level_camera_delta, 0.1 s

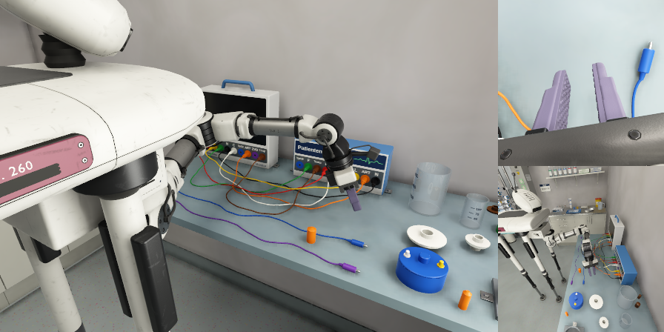R 278 455 737, 40 92 -5, -14 0 -99, 24. Base. Camera 535, -1 42 91, 100 2 0

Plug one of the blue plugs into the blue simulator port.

R492507473500518500500
